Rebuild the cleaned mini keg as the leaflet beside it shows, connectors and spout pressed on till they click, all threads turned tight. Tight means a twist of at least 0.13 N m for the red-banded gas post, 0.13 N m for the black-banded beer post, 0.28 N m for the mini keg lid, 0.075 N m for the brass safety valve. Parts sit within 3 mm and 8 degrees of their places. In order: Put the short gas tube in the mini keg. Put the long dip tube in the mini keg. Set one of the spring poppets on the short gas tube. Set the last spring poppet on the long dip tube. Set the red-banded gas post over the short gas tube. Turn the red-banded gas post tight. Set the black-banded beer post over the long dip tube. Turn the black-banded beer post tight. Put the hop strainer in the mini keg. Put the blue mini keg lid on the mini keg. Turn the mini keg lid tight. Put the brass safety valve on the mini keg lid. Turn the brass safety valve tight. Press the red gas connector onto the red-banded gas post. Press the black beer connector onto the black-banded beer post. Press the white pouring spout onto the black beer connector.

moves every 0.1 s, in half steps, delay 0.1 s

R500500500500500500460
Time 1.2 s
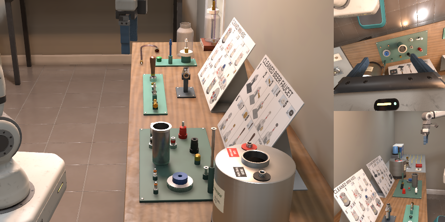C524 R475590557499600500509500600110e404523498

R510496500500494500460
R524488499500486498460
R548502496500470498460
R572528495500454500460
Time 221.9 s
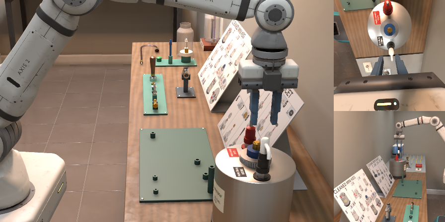C524 R549607483500600500600500506030e458540491

R436464505
R440474506
R452480506
R474488503
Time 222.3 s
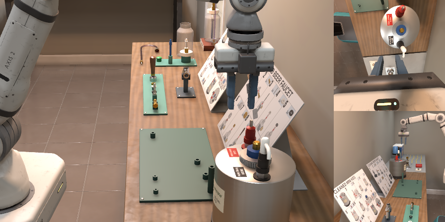C524 R536599484500600500600500506030e443532492

R492496500
hold
hold
hold
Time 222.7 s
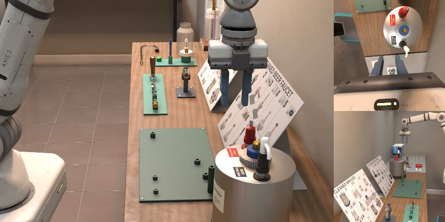C524 R535599484500600500600500506030e442532492

hold
hold
hold
hold
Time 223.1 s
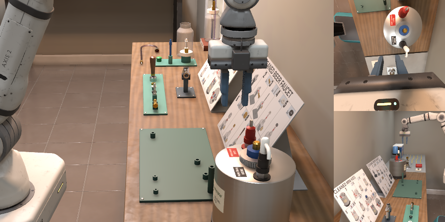C524 R535599484500600500600500506030e442532492

hold
hold
hold
hold
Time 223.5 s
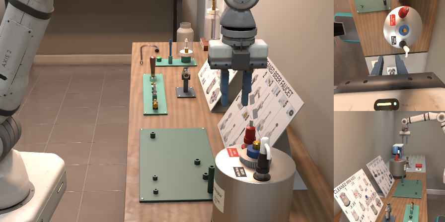C524 R535599484500600500600500506030e443532492

done
